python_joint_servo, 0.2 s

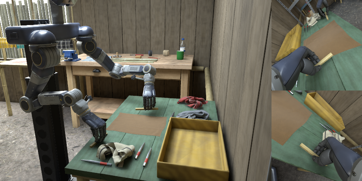R joints 14 -28 -3 128 3 -63 -7, 327 -223 16, 0 0 -100, 100 -8 0, 7, tips 16 34 124, 22 56 126, 4 56 125, -13 54 122, -27 53 109. L joints 50 49 -74 81 78 -76 -60, 481 149 43, 0 0 -100, -16 99 0, 7, tips 16 -34 124, 21 -56 126, 4 -56 125, -12 -54 122, -28 -52 109. Torso joints 569. Base. Camera 776 -1149 580, -26 92 -30, 97 26 -2
right.servo_j([0.237, -0.495, -0.057, 2.230, 0.047, -1.093, -0.119])
right.gripper.move(0.007)
right.move_thumb(0.016, 0.034, 0.124)
right.move_index(0.022, 0.056, 0.126)
right.move_middle(0.004, 0.056, 0.125)
right.move_ring(-0.013, 0.054, 0.122)
right.move_little(-0.027, 0.053, 0.109)
left.servo_j([0.871, 0.848, -1.294, 1.420, 1.359, -1.332, -1.052])
left.gripper.move(0.007)
left.move_thumb(0.016, -0.034, 0.124)
left.move_index(0.021, -0.056, 0.126)
left.move_middle(0.004, -0.056, 0.125)
left.move_ring(-0.012, -0.054, 0.122)
left.move_little(-0.028, -0.052, 0.109)
torso.move(0.569)
base.move(0.000, 0.000, 0.000)

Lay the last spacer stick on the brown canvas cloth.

right.servo_j([0.234, -0.490, -0.051, 2.237, 0.057, -1.106, -0.131])
right.gripper.move(0.000)
right.move_thumb(0.015, 0.048, 0.119)
right.move_index(0.021, 0.047, 0.123)
right.move_middle(0.004, 0.052, 0.123)
right.move_ring(-0.013, 0.052, 0.121)
left.servo_j([0.897, 0.804, -1.323, 1.510, 1.255, -1.266, -0.862])
left.gripper.move(0.000)
left.move_thumb(0.015, -0.049, 0.119)
left.move_index(0.021, -0.047, 0.123)
left.move_middle(0.004, -0.052, 0.124)
left.move_ring(-0.013, -0.052, 0.121)
left.move_little(-0.028, -0.053, 0.109)
